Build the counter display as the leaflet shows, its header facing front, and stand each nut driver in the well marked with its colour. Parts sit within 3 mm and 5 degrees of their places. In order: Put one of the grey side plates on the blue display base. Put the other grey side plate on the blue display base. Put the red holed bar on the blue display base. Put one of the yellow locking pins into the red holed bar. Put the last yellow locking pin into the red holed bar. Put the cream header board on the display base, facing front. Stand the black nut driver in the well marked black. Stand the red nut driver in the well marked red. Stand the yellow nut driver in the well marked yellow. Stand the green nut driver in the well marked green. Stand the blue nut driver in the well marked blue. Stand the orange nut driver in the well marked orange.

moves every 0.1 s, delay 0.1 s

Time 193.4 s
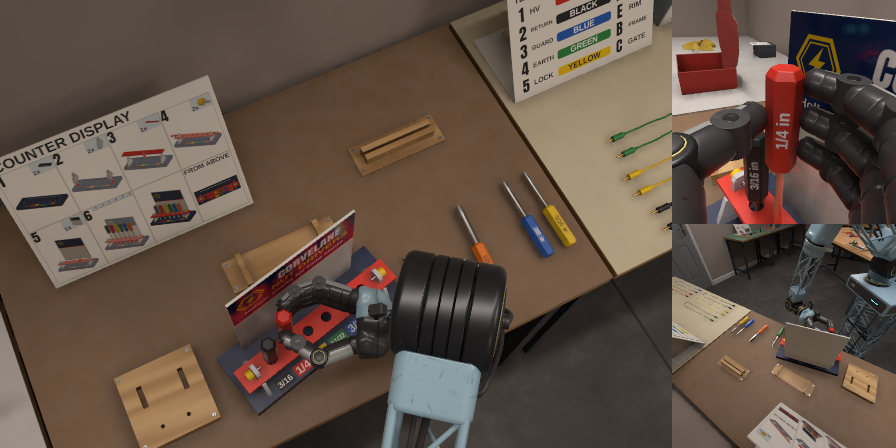C567 R485814339400500500500500600023t500476675i530522678m500522677r470522678e532703311

R502528500
R500532500
R499529500
R500517500
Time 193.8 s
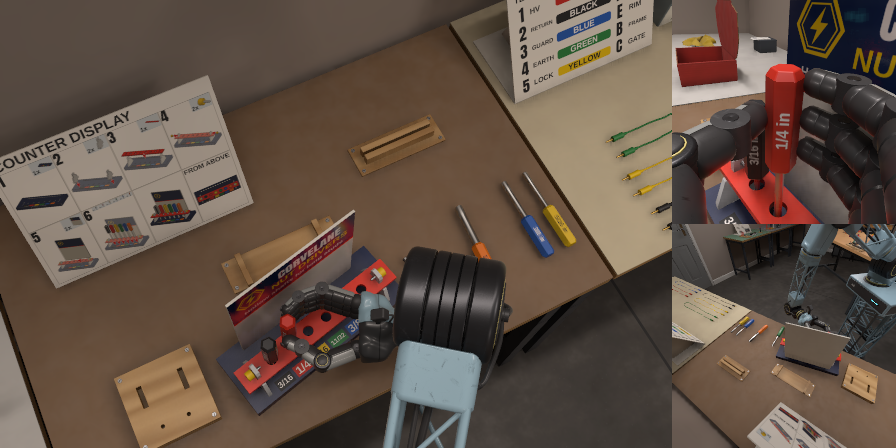C567 R486824339400500500500501600023t500476675i530522678m500522677r470522678e533712316

R500506499
hold
hold
hold
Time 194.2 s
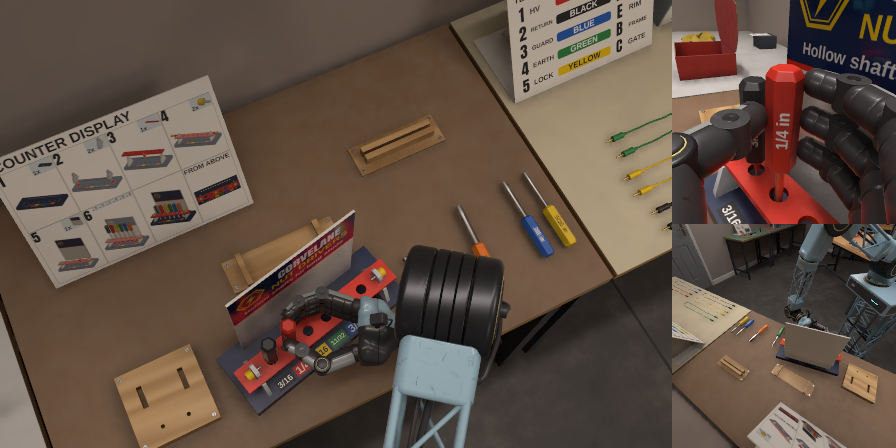C567 R486828339400500500500501600023t500476675i530522678m500522677r470522678e534716318

R500500500
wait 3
R501500500
R501502500
R500505500
